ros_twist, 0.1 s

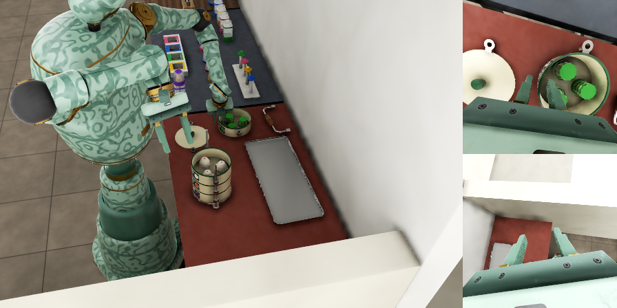R 405 -272 1353, 43 -37 -82, -65 -76 0, 54. L 267 417 840, -12 22 -97, 86 51 1, 30. Base. Camera 777 -999 2134, -21 67 -71, 95 32 2

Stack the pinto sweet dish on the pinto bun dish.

right_twist: {linear: {x: 0.000, y: 0.000, z: 0.000}, angular: {x: 0.00, y: 0.00, z: 0.00}}
right_gripper: {position: 0.054}
left_twist: {linear: {x: -0.001, y: 0.001, z: -0.056}, angular: {x: 0.00, y: 0.00, z: 0.00}}
left_gripper: {position: 0.030}
cmd_vel: {linear: {x: 0.000, y: 0.000}, angular: {z: 0.00}}
